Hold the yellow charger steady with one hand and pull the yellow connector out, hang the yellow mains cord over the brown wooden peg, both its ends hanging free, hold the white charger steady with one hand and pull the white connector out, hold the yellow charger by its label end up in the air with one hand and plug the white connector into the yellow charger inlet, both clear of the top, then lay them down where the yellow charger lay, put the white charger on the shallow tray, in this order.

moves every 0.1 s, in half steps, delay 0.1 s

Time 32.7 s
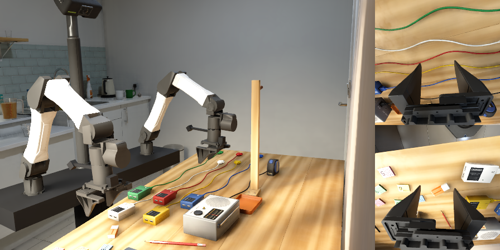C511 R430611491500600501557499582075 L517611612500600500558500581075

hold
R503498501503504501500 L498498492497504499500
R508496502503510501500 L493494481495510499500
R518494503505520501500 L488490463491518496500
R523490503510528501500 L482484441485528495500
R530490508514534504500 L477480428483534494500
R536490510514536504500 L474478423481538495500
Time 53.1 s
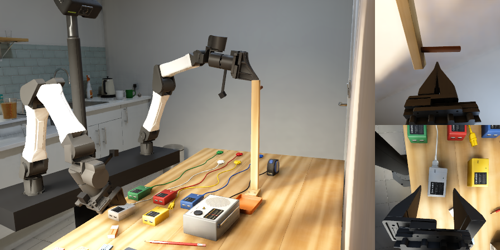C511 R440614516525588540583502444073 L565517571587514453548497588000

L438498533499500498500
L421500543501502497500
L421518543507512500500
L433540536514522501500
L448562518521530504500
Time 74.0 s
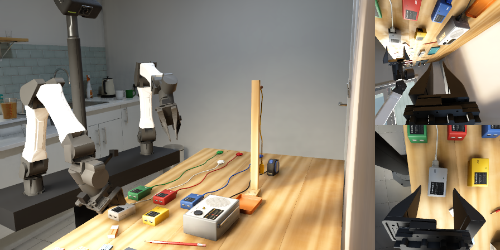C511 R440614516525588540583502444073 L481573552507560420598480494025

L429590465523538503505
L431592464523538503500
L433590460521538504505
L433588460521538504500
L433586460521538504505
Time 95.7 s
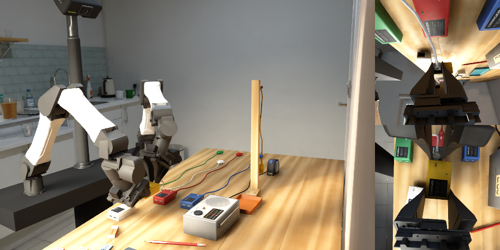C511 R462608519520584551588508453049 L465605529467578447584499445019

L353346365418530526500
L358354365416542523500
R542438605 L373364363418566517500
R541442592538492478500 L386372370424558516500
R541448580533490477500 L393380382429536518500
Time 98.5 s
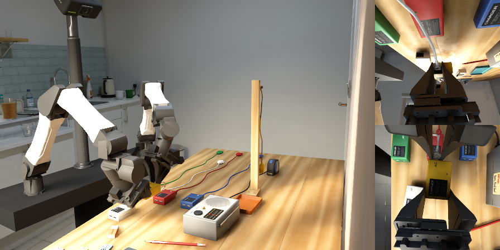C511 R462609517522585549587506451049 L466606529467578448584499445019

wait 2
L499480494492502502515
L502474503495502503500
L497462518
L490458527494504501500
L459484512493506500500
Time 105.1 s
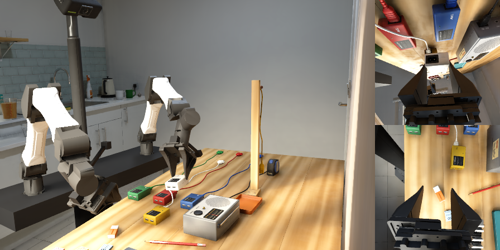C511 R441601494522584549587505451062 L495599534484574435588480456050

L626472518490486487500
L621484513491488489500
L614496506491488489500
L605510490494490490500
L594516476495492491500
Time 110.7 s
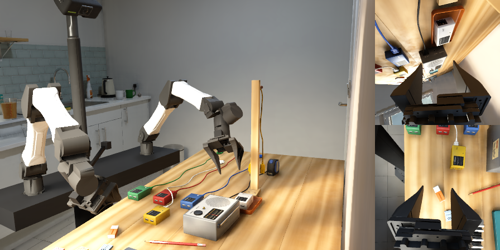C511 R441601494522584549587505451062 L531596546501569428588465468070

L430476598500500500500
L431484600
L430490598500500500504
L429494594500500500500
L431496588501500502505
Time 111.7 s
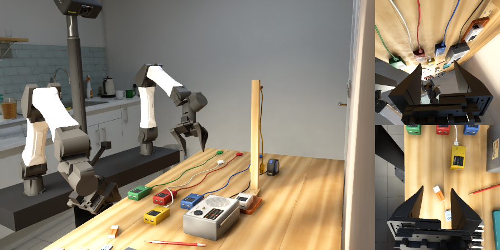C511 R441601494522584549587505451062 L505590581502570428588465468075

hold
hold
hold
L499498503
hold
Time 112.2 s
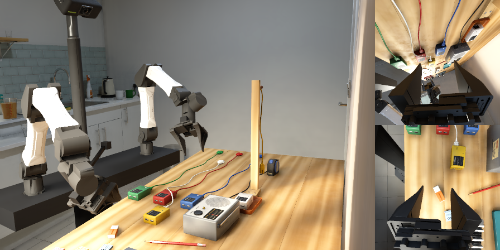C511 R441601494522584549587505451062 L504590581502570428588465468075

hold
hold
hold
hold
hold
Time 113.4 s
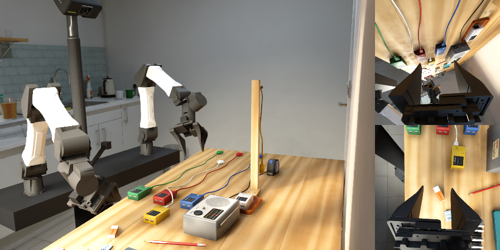C511 R441601494522584549587505451062 L504590581502569428588465468075

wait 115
L498498501
done
